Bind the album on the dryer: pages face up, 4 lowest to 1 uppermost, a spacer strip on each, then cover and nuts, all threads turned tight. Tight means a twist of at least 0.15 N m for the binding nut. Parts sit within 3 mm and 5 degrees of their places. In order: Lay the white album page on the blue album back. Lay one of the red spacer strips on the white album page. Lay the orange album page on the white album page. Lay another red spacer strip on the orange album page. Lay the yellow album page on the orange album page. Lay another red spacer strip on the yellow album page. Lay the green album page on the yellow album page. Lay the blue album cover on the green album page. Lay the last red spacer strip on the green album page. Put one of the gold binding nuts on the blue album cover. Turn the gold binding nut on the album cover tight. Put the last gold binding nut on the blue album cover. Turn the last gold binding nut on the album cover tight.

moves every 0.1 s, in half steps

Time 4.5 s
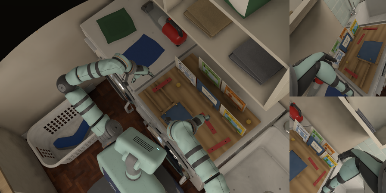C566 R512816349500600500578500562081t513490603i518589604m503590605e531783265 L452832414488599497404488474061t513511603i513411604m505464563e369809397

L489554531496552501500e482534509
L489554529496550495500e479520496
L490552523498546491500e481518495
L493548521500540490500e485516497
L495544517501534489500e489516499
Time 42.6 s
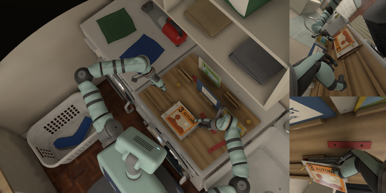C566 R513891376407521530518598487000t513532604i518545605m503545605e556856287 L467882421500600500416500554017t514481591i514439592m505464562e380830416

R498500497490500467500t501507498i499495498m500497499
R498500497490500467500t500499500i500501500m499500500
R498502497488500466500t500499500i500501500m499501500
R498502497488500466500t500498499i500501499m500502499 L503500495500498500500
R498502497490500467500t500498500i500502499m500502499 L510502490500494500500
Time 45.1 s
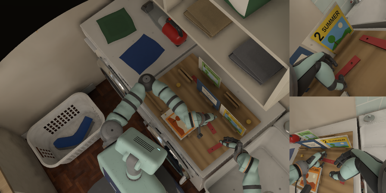C566 R544866344421541546561564547022t513522605i518556605m504556605e559840236 L529897376500600500414500450017t514481591i514439592m505464562e456850413

R505498493
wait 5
R502502496
L499502496
hold
hold
L500500497
hold
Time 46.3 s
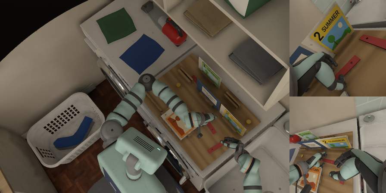C566 R544866344421541546561564547022t513522605i518556605m504556605e559840235 L529897376500600500413500450017t514481591i514439592m505464562e456850413

L500506497
L500512497
L500518497
L500522497
L500518497
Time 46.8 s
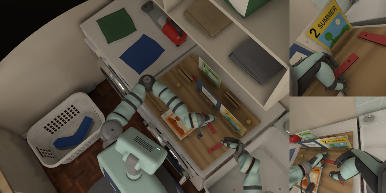C566 R544866344421541546561564547022t513522605i518556605m504556605e559840235 L529901376500600500414500450017t514481591i514439592m505464562e456852413

L500510497t500497500i500503500
L499506496t500495500i500505500
L499504496
Li500505501
Li500505501
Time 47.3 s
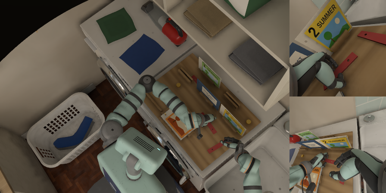C566 R544866344421541546561564547022t513522605i518556605m504556605e559840235 L529902376500600500414500450011t514477591i514443592m505464562e456853413

R500502497
Lt501498500i501505500
Lt500501499i500502499
Lt500498498i500503498m500500499
Lm500500497
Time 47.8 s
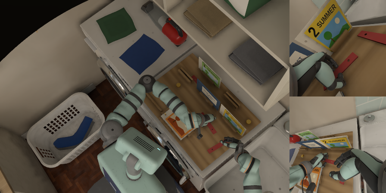C566 R544866344421541546561564547022t513522605i518556605m504556605e559840235 L529902376500600500414500450009t514477590i515446591m505464562e456853413

Lt500497499i500504499
Lm500500497
Li501504499m500500497
Lt501497499
Lm500500497
hold
L499502496t500496499i500505499
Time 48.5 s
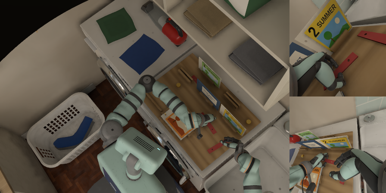C566 R544866344421541546561564547022t513522605i518556605m504556605e559840235 L529902376500600500414500450009t515476590i515446591m506464556e456853413

L499498496t500495499m500499498
L499490496502502499500
L494478499502506499500i501506498m500499498
L488468501500510500500
L480462503500520500500
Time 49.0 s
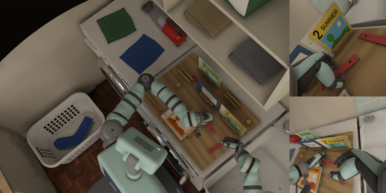C566 R544866344421541546561564547022t513522605i518556605m504556605e559840235 L528898377500600500411500454010t514476591i515446592m506462553e454851414

L472460507500530500500
L466462512501536502500
L461464512501538502500t501494497
L460468511498540501500
L459472512498542501500
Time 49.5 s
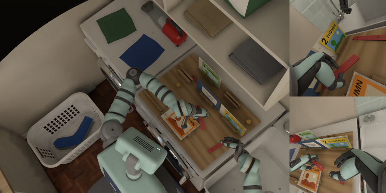C566 R544866344421541546561564547022t513522605i518556605m504556605e559840235 L518887380500600500401500486010t515476591i515446592m506462553e439846422

L456478515500542500500
L454486516500542500500
L451494515498542501500
L450498517500542503500
L448500518501542502500
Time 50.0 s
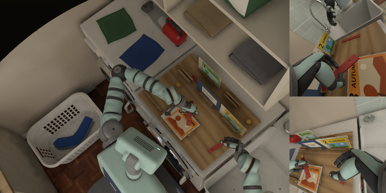C566 R544866344421541546561564547022t513522605i518556605m504556605e559840235 L505884386500600500403500526010t515476591i515446592m506462553e421845426

L448502518500542500500
L447506516498542501500
L447508516500542503500
L450510517501540502500
L452510517501540502500
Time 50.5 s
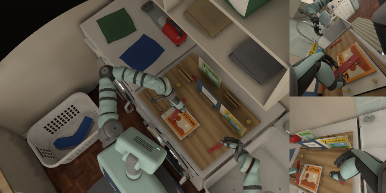C566 R544866344421541546561564547022t513522605i518556605m504556605e559840235 L490885392501600500421501561010t515476591i515446592m506462553e405845425

L459510512500536503500
L466510509500528503500
L478508507500518503500
L487504503500512500500
L493502498500508500500
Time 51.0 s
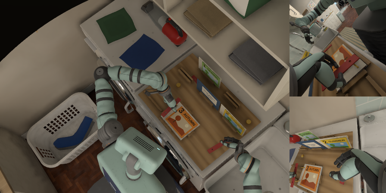C566 R544866344421541546561564547022t513522605i518556605m504556605e559840235 L482887395501600500437501578010t515476591i515446592m506462553e399845424

L496502498
L499502498501502502500
hold
hold
R508496501506500495500 L502502496500500503500
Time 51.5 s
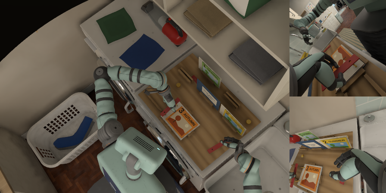C566 R544866344421541546561564547022t513522605i518556605m504556605e559840235 L481887395500600500439500579010t515476591i515446592m506462553e399845424

R518490506510500487500 L503504495497500505500
R530484515518500478500 L505506496493502508500
R541480523525500470500 L505510496493504511500
R549484530528500465500 L505512496493504511500
R553490532529500462500 L505512496493502511500
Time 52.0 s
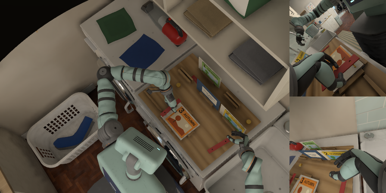C566 R554862351431549554572539557022t513522605i518556605m504556605e559841237 L482889395493600495441500581010t515476591i515446592m506462553e404847425

R553496532529500462500 L502510496493502511500
R553500532530500464500 L502508496493502508500t499494498
R544502527527500469500
R535502518520502477500 L500504497
R522502508512502486500 L499504496501500502500
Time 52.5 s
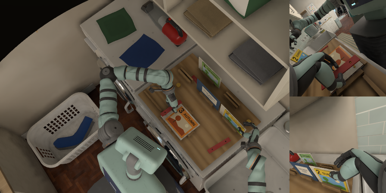C566 R567861360447553566579502562022t513522605i518556605m504556605e560846240 L482891395487599490442500581010t514476591i515446592m506462553e406849425

R510502503 L499506496
R504502499502500499500 L500508497
L500510497
L500508497
L500510497
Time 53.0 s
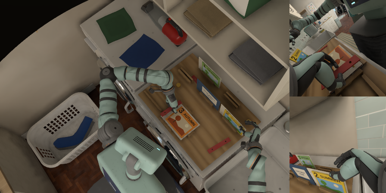C566 R568861361449553568579498561022t513522605i518556605m504556605e560847241 L482892395487599491441500581010t514476591i515446592m506462553e406849425

hold
hold
hold
hold
R486500498495500507500 L500504497
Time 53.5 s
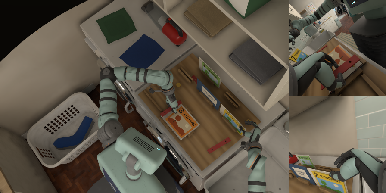C566 R567862361448553567579499561022t513522605i518556605m504556605e560847241 L482892395487599491442500581010t514476590i515446591m506462553e406850425

R467502500490500513500 L500500497
R440506504483500524500 L500494497
R417510507475500533500 L500490497
R407520507471500538500 L502490496
R407532507470498539500 L501492494
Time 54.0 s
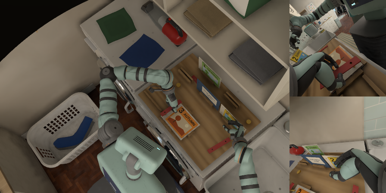C566 R546865363434550557575533558022t513522605i518556605m504556605e561844246 L482890395486599491442500581010t514476591i515446592m506462553e406849425

R408542506470498539500
R414548507471500538500
R427548507473500534500
R442544504478498527500
R462532500486498518500 L500500497
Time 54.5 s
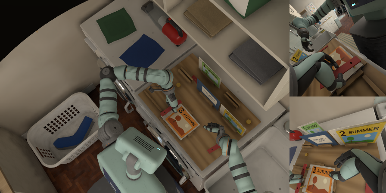C566 R526877365420540545559567546022t513522605i518556605m504556605e562848257 L482890395486599491442500581010t514476591i515446592m506462553e406849425

R478520497491500512500
R488510497495500507500
R493506498
hold
R500500497501500502500
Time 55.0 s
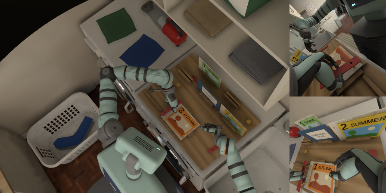C566 R523879365418538544556571543022t513522605i518556605m504556605e562850260 L482890395486599491442500581010t514476591i515446592m506462553e406849425

R502500496
Lt502494497
hold
hold
R515490496505500493500 L502498496
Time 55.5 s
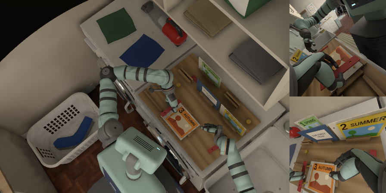C566 R523878365419538544556570544022t513522605i518556605m504556605e562850259 L482890395486599491442500581010t515476591i515446592m506462553e406849425

R531478494510500487500 L502494496
R551464490517500476500 L500490497
R570452488525500467500 L500490497
R583448486530500464500 L501494494500498503500
R592452484532500462500 L502500496498496507500
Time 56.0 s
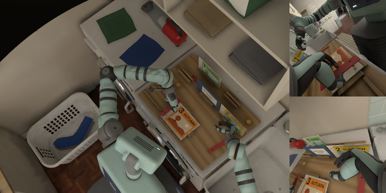C566 R541867364430548553572542556022t513522605i518556605m504556605e562845251 L482887395485598490441499581010t515476591i515446592m506462553e407848425

R594462484530500461500 L500506497497492510500
R596472486529500462500 L500508497497492510500
R586484486525500467500 L502508496498494507500
R571494487522502473500 L502510496498496504500
R550500489516502482500 L499510496500498503500
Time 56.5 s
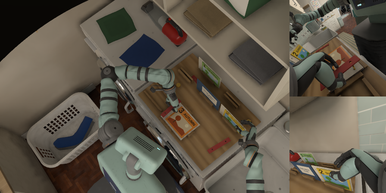C566 R564861361447553566579504561022t513522605i518556605m504556605e561846242 L482890395479597487436497577010t515476591i515446592m506462553e408848426

R531502491510500490500 L499506496
R518502494505500493500 L500504497
R509500495 L500506497
R505502496502500499500 L500506497
L500508497
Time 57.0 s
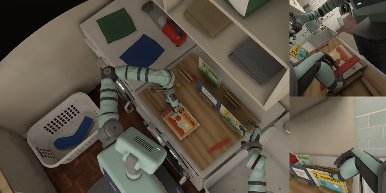C566 R568861361449553567579498561022t513522605i518556605m504556605e560848241 L482891395479597487436497577010t515476591i515446592m506462553e408849426

L502508496
L501506494t500495498i501506497
L499508496
L500508497
hold
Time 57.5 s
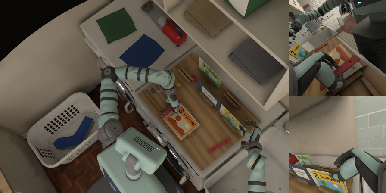C566 R568861361449553568579498561022t513522605i518556605m504556605e560848241 L482892395479597487436497577010t515477591i515446591m506462553e408849426

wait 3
R503500498
hold
hold
R486502498495500507500 L500504497
R467502500488500514500 L500500497
R440504504481500525500 L500494497
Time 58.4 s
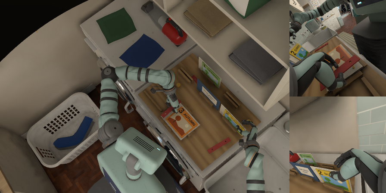C566 R562862362445553564579508561022t513522605i518556605m504556605e561847242 L482892395479597487436497577010t515477591i515446591m506462553e408849426

R417512507475500533500 L500490497
R407522507473500537500e508482555 L500490497
R404532507470498539500 L499492496
R408542506470498539500
R415550505471500538500 Lt499494497i501506498
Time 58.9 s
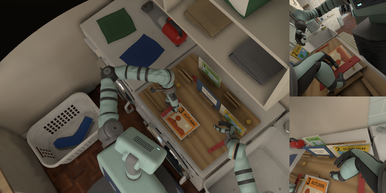C566 R536870364427546551568551553022t513522605i518556605m504556605e562844251 L482890395479597487436497577010t515477591i515447591m506462553e408848426

R427550504476500534500
R441544503479498529500
R460530501485498520500
R479518499490500510500
R489510499497500505500
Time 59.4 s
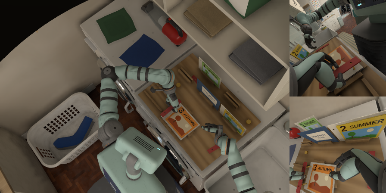C566 R524878365419538544556570543022t513522605i518556605m504556605e562849259 L482890395479597487436497577010t514476591i515446592m506462553e408848426

R495506497
hold
R500502497500500500500
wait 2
R502500496
hold
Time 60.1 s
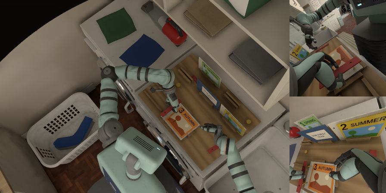C566 R523879365418537544556571543022t513522605i518556605m504556605e562850260 L482890395479597487436497577010t514476591i515446592m506462553e408848426

hold
hold
R513490494503500495500 L500500497497500500500
R529478492510500487500 L500502497
R551462490518500478500 L500502497494500499500
R570450488527500469500 L500502497492500499500
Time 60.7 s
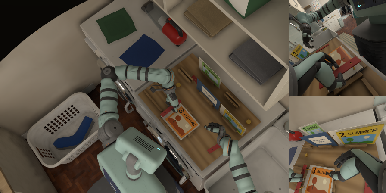C566 R530874365422542547562561548022t513522605i518556605m504556605e562847256 L482890395479597484436499577010t514476591i515446592m506462553e408849426

R583450486530500464500 L500502497493500501500
R590454485529500462500 L500502497496502501500
R594462484529500462500 L500504497
R594472484529500462500 L500506497
R586484486527500466500 L502506496
